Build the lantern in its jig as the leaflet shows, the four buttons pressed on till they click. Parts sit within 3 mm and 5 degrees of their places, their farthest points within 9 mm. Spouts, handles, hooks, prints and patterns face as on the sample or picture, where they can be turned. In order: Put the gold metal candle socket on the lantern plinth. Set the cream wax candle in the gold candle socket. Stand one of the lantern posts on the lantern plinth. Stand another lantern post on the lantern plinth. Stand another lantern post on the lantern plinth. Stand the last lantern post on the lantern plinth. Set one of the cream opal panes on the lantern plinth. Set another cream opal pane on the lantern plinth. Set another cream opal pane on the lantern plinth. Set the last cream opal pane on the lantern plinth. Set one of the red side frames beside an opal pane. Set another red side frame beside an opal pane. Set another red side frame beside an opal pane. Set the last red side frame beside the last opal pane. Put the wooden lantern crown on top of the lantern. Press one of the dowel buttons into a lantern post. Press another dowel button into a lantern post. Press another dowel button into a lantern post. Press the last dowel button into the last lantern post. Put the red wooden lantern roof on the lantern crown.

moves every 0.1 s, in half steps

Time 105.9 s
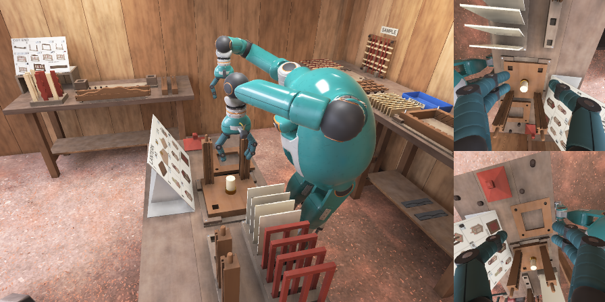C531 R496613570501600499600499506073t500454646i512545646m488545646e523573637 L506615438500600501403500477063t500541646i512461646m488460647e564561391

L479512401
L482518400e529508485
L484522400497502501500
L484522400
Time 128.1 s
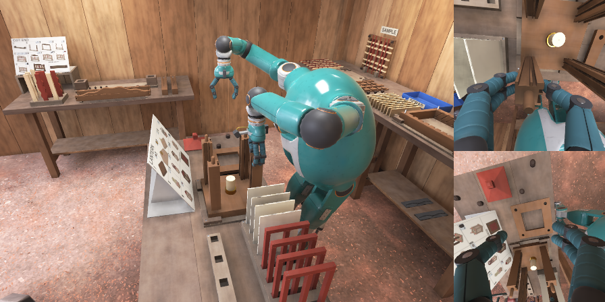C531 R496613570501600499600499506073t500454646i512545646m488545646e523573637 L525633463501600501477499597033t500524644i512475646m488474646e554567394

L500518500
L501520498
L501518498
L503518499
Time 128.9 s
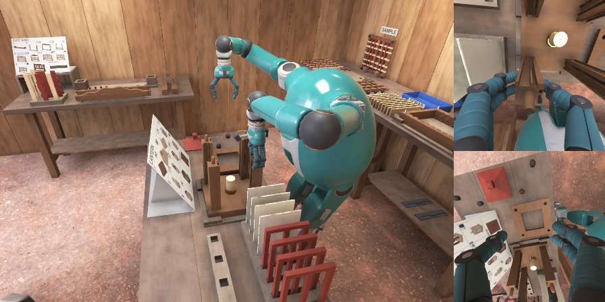C531 R496613570501600499600499506073t500454646i512545646m488545646e523573637 L525636464501600501477499597033t500525644i512475646m488475646e553568395

L498500499
hold
hold
hold
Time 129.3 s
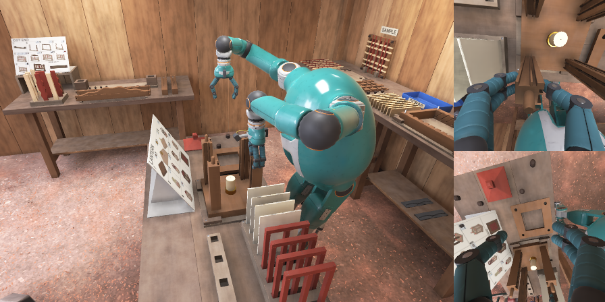C531 R496613570501600499600500506073t500454646i512545646m488545646e523573637 L525636463501600501477499597033t500525644i512475646m488475646e553568394

Lt500478492i500518495m500518495
L500498500t500493498i500505499m500505499
L500484500t500501500i500499500m500499500
L500468500t500502500i500498500m500498500
L500448500t500503500i500497500m500497500
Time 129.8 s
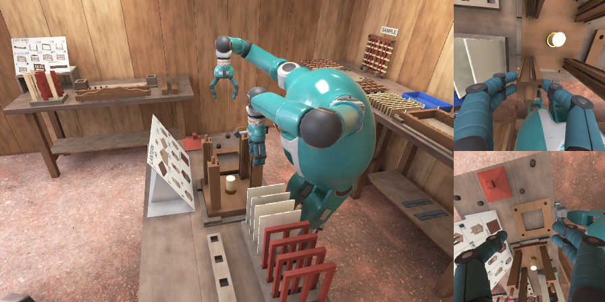C531 R496613570501600499600499506073t500454646i512545646m488545646e523573637 L525632463501600501477499597038t500528645i512473646m488472646e554567394

L501438498t500504500i500496500m500496500
L501436487t500507500i500494500m500494500
L501440470
L502466437i500496500
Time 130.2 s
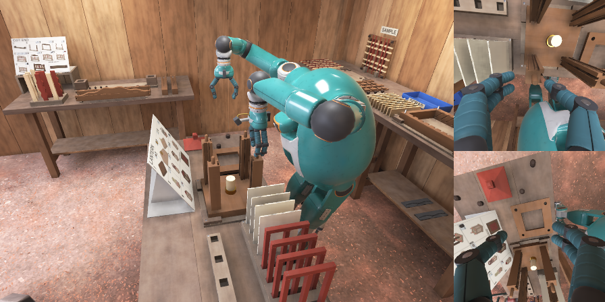C531 R496613570501600499600499506073t500454646i512545646m488545646e523573637 L525619459500600501477499597049t500534645i512468646m488467646e559562393

L505500412500502500500e581506457
L507534407e582516460
L509556416e572522467
L509568436497502501500e549524478
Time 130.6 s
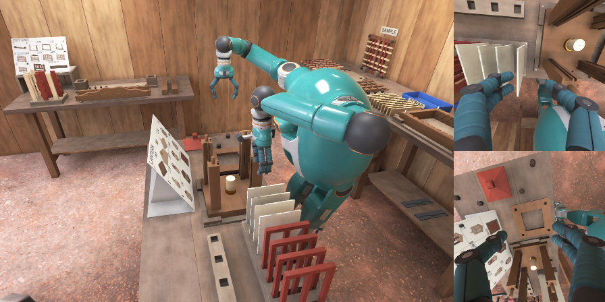C531 R496613570501600499600499506073t500454646i512545646m488545646e523573637 L527627440501600501478499598051t500535645i512466646m488466646e576565385

L506566457e531522485
L503554479e511514494
L501538494
L500518500
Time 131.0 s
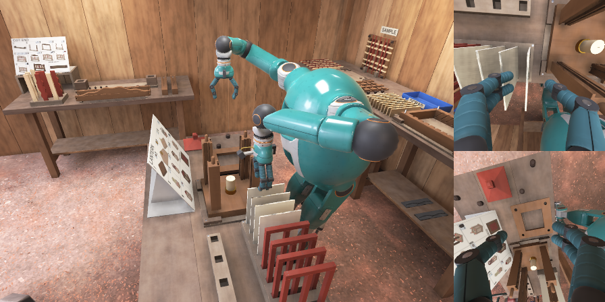C531 R496613570501600499600499506073t500454646i512545646m488545646e523573637 L527637436500600501479499598051t500535645i512466646m488466646e579568383

R500500500 L500506500
hold
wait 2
L501512498t500496500i500505500m500505500
L501524494
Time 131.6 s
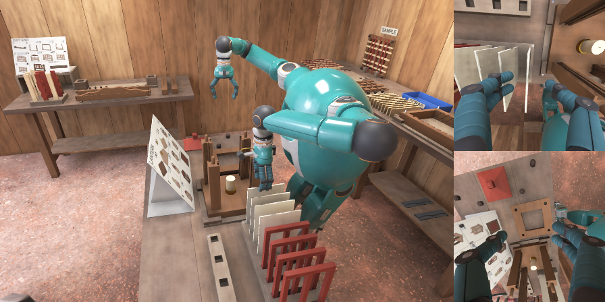C531 R496613570501600499600499506073t500454646i512545646m488545646e523573637 L527638436500600500479500598051t500535645i512466646m488466646e579569383

L501528494
L501524498t500496500i500505500m500504500
L500514500i500505500m500504500
Lt500496500i500505500m500504500
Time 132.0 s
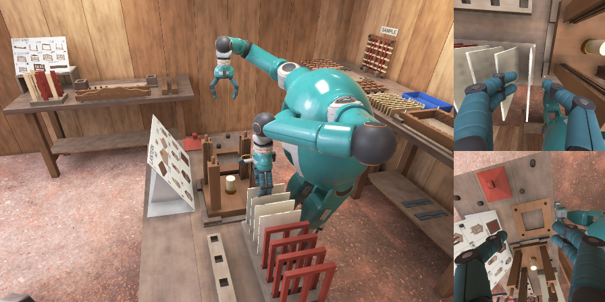C531 R496613570501600499600499506073t500454646i512545646m488545646e523573637 L527643435500600500479500598039t500529645i512473646m488472646e579571383

Lt500496500i500505500m500504500
Li500505500m500504500
Lt500497500i500505500m500504500
Lt500496500i500505500m500504500
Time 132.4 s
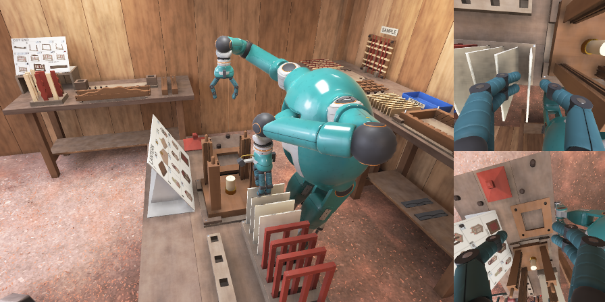C531 R496613570501600499600499506073t500454646i512545646m488545646e523573637 L527643435500600500479500598030t500525645i512479646m488477646e579571383

Li500505500m500504500
Lt500497500i500505500m500504500
Lt500497500i500505500m500504500
Lt500497501i500505500m500504500
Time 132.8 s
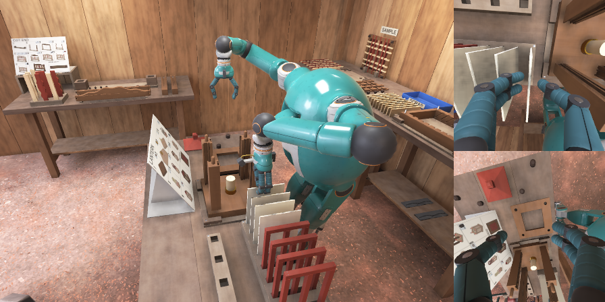C531 R496613570501600499600499506073t500454646i512545646m488545646e523573637 L527643435500600500479500598022t500522645i512484646m488481646e579571383

Lt500497501i500505500m500504500
Lt500496500i500505500m500504500
Lt500495500i500505500m500504500
Lt500495500i500505500m500504500
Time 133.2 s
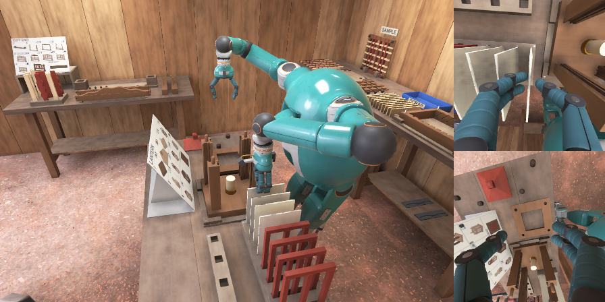C531 R496613570501600499600499506073t500454646i512545646m488545646e523573637 L527643435500600500479500598012t500517645i512490647m488486646e579571383

Lt500495500i500505500m500504500
Lt500495500i500505500m500504500
Lt500495500m500504500
Lt500499500i500501500m500504500
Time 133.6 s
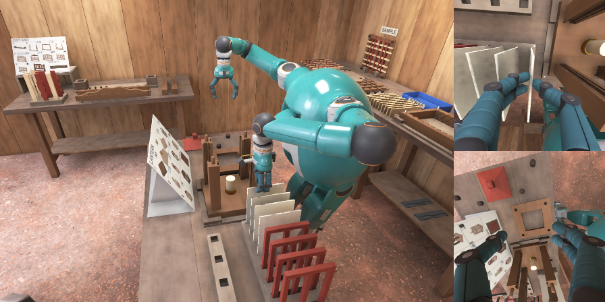C531 R496613570501600499600499506073t500454646i512545646m488545646e523573637 L527643435500600500479500598004t500513646i512494647m488489646e579571383

Lt500501499m500504500
Lm500504500
Lt500493498i500506498m500503499
Lt500480491i500514493m500511494
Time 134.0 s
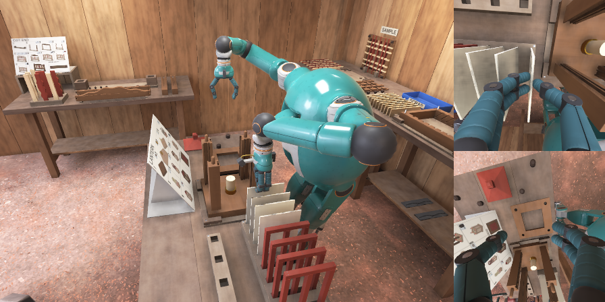C531 R496613570501600499600499506073t500454646i512545646m488545646e523573637 L527643435500600500479500598002t500513645i512494647m488494646e579571383

Lt500471484i500522488m500519489
Lt500470481i500525485m500522487
L500498500t500471482
L500484500i500525485
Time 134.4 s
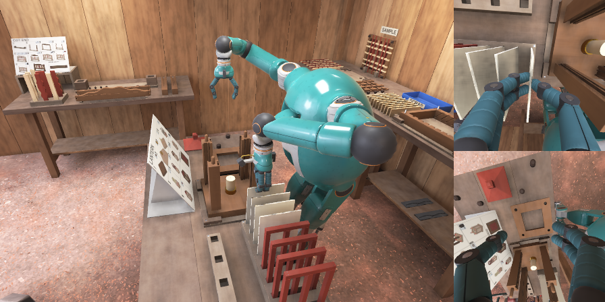C531 R496613570501600499600499506073t500454646i512545646m488545646e523573637 L527643435500600500479500598000t500509644i512495646m488494646e579571383

L499466502
L499448502
L500434500
L497418501503500499500
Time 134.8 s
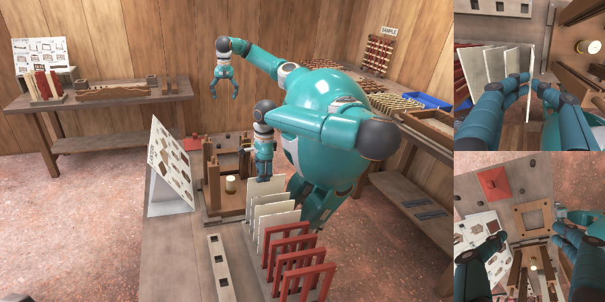C531 R496613570501600499600499506073t500454646i512545646m488545646e523573637 L527633435500600500479500598000t500509644i512495646m488494646e581568383

L492406503
L485398504504500500500
L480396506505500498500e483472514
L472396509505500498500e472468518
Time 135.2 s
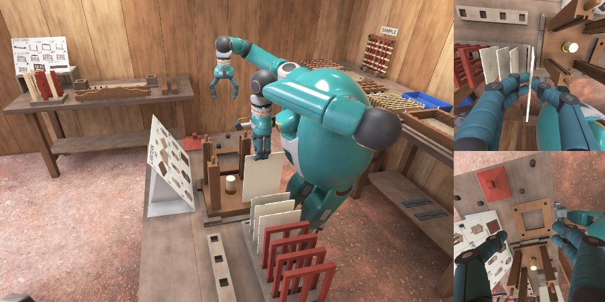C531 R496613570501600499600499506073t500454646i512545646m488545646e523573637 L524612436500600503479497598000t500509644i512495646m488494646e580563385

L465398510
L457400512503502499500
L453404516505502498500
L451406522
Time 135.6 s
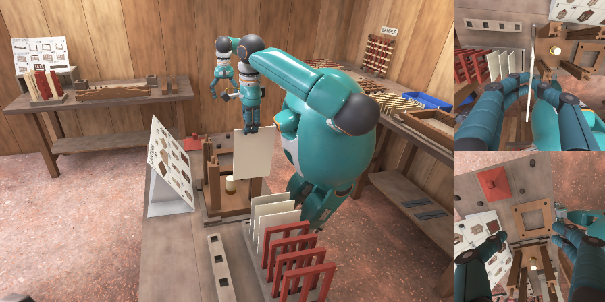C531 R496613570501600499600499506073t500454646i512545646m488545646e523573637 L514587439501600507479493598000t500509644i512495646m488494646e570557390

L451408531504500500500e444462545
L453416545504500500500e451450555
L455426561504500500500e456442563
L460448579504500500500e455452565
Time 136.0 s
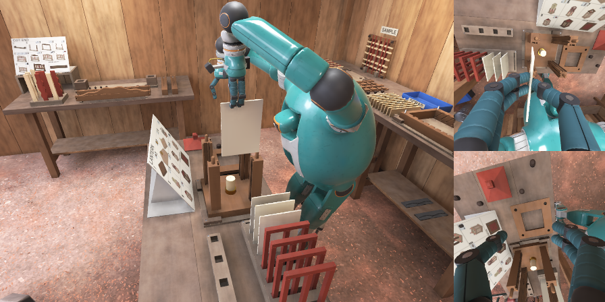C531 R496613570501600499600499506073t500454646i512545646m488545646e523573637 L506572448502599510479491597000t500509644i512495646m488494646e558547402

L466460594e457460566
L470480601504500500500e451476565
L473486604504500500500e454480567
L471502603504500500500e457486566
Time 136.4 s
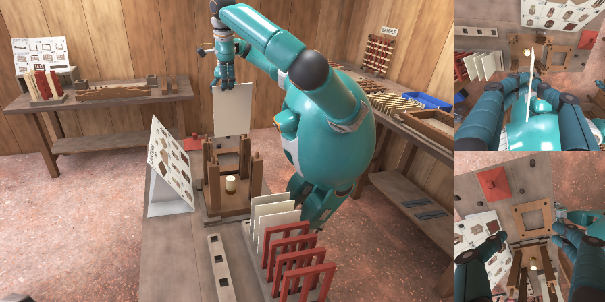C531 R496613570501600499600499506073t500454646i512545646m488545646e523573637 L498566472502599513480488597000t500509644i512495646m488494646e548540417

L473512598506500501500
L481538571
L490562537504500500500t500473483i500525485
L496558514
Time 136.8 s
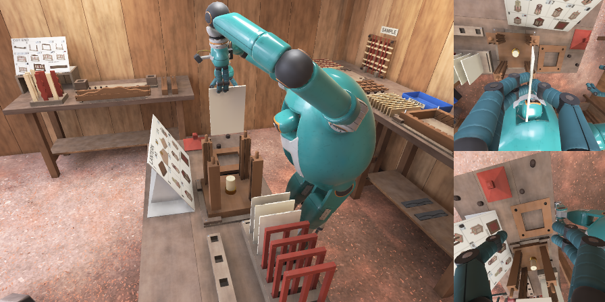C531 R496613570501600499600499506073t500454646i512545646m488545646e523573637 L494574485502599516480485597000t500509644i512495646m488494646e541541424

L499540502
L500518500
L500506500
hold
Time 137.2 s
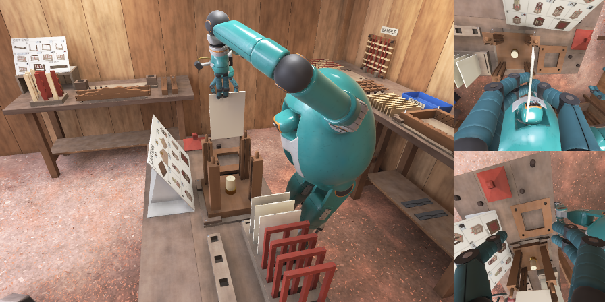C531 R496613570501600499600500506073t500454646i512545646m488545646e523573637 L494579485502599516480484597000t500509644i512495646m488494646e540544422

hold
hold
hold
hold
L499502497503498499500
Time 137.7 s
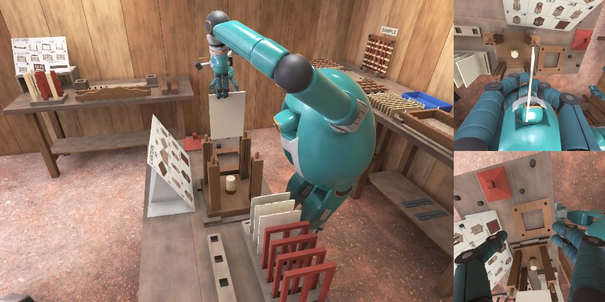C531 R496613570501600499600499506073t500454646i512545646m488545646e523573637 L494579485502599516480484597000t500509644i512495646m488494646e540544422

L498506495504496500500
L500510496504496500500
L501508498
L500508500
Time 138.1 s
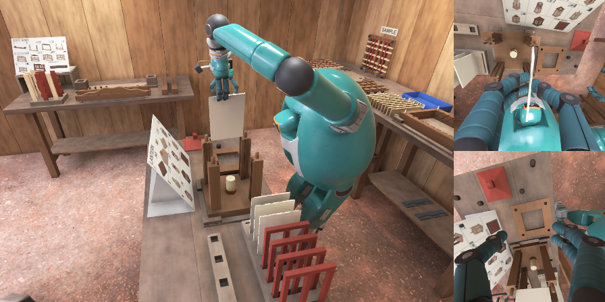C531 R496613570501600499600499506073t500454646i512545646m488545646e523573637 L494581484502598519477482596000t500509644i512495646m488494646e541545420

L499506502
L498504499
L498502495
L497500492
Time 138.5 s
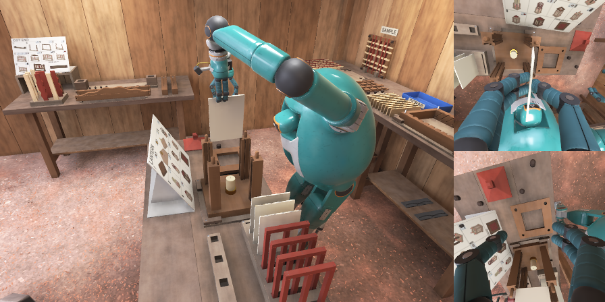C531 R496613570501600499600499506073t500454646i512545646m488545646e523573637 L494582484502598519477482596000t500509644i512495646m488494646e541545420

hold
L499500506496500500500
L503500519488498501500
L502500529486498502500
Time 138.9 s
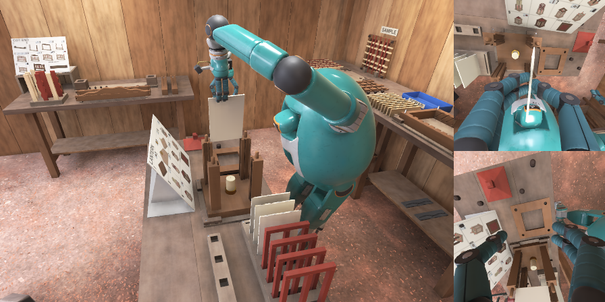C531 R496613570501600499600499506073t500454646i512545646m488545646e523573637 L494582486501599514477487596000t500509644i512495646m488494646e540545422

L502500529487500501500
L501502518491500500500
hold
hold
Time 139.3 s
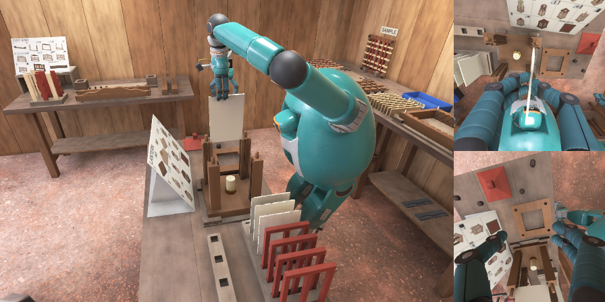C531 R496613570501600499600499506073t500454646i512545646m488545646e523573637 L494583489501600508477492597000t500509644i512495646m488494646e538543427

hold
L500502515492500499500t500473484i500526484m500523487
L499508532486500498500
L498518539484500497500
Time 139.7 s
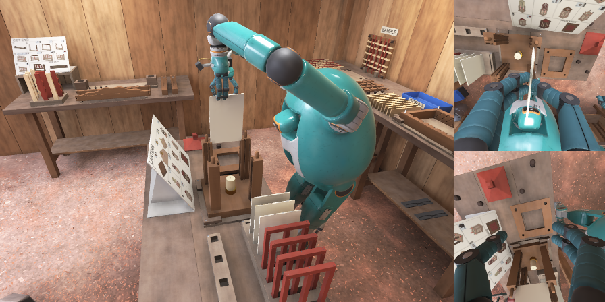C531 R496613570501600499600499506073t500454646i512545646m488545646e523573637 L494584492502600503477497597000t500509644i512495646m488494646e536542432

L498526530486500498500e487494543
L499538517492502499500
L500548504
L501574498500498500500
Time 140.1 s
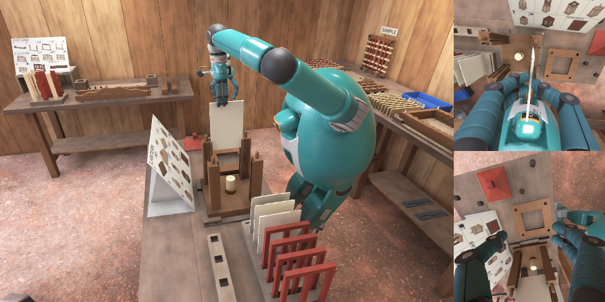C531 R496613570501600499600499506073t500454646i512545646m488545646e523573637 L493594496503600496477504597000t500509644i512495646m488494646e533543437

L498590499500498500500
L500600500
L502602501
L503600499500498500500e484536491
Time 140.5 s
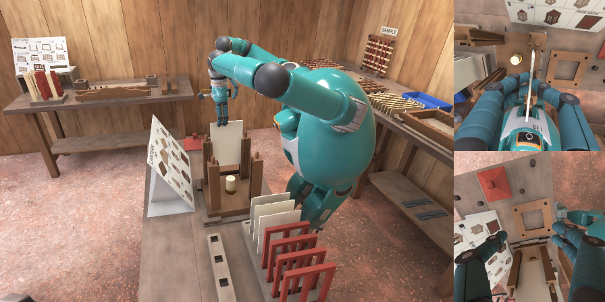C531 R496613570501600499600499506073t500454646i512545646m488545646e523573637 L493612496503600496477505597000t500509644i512495646m488494646e529552434

L501596498e485534495
L500576500
L500558500
L500536500
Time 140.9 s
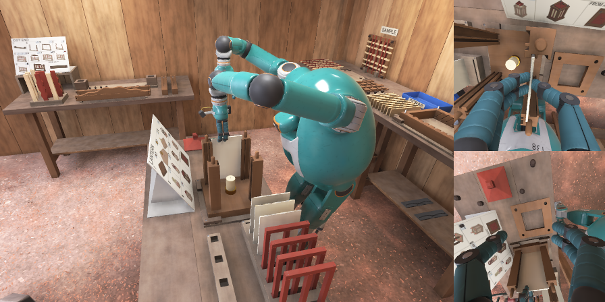C531 R496613570501600499600500506073t500454646i512545646m488545646e523573637 L493631496503600496476505597000t500509644i512495646m488494646e526558433

L500526500
L502514501
hold
hold
Lt500479489i500520489m500517490
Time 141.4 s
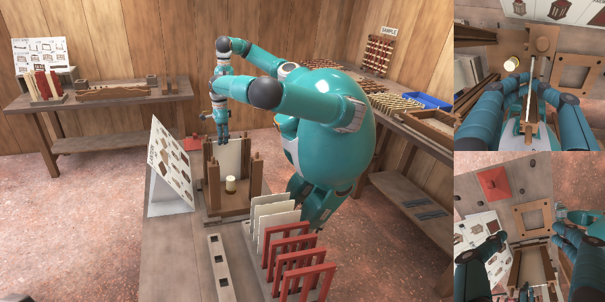C531 R496613570501600499600499506073t500454646i512545646m488545646e523573637 L494633496503600496476505597000t500509644i512495646m488494646e526560433

L498494499t500493497i500507497m500506497
L500482500t500501500i500499500m500499500
L501466498t500502500i500498500m500498500
L504454491t500503500i500497500m500497500
